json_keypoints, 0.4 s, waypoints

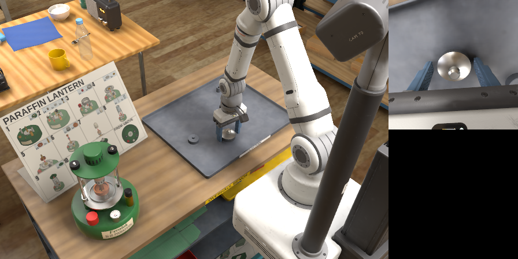R 441 -49 19, -1 0 -100, 12 99 0, 70. Base. Camera -321 721 1074, 56 -45 -69, -63 -78 0
{"arm": {"points": [441.8, -49.2, 138.7, 435.4, -93.6, 18.6, 446.4, -4.0, 18.8]}, "base": [0.0, 0.0, 0.000]}

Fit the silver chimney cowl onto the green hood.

{"arm": {"points": [442.1, -48.9, 138.9, 438.0, -73.6, 18.9, 444.1, -23.7, 19.0]}, "base": [0.1, 0.1, 0.000]}
